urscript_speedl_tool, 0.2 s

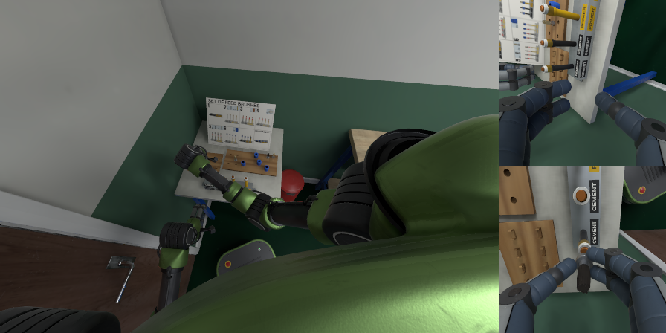R -226 742 413, 0 100 0, -8 0 -100, 12, tips 0 -16 145, 12 13 147, -12 13 147. L -206 731 191, 5 66 75, -4 75 -66, 26, tips 0 22 145, 12 -21 147, -12 -21 147. Base. Head -22 60. Camera 924, 0 87 50, 100 0 0

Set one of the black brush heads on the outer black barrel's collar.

speedl(in_tool([-0.007, 0.005, 0.050, 0.05, 0.04, 0.00]), a=5) # right
rq_move(255) # right
set_thumb([0.000, 0.000, 0.000]) # right
set_index([0.000, 0.000, 0.000]) # right
set_middle([0.000, 0.000, 0.000]) # right
speedl(in_tool([0.000, 0.000, 0.000, 0.00, 0.00, 0.00]), a=5) # left
rq_move(203) # left
set_thumb([0.000, 0.000, 0.000]) # left
set_index([0.000, 0.000, 0.000]) # left
set_middle([0.000, 0.000, 0.000]) # left
set_base([0.000, 0.000, 0.00])
set_head([0.00, 0.00])
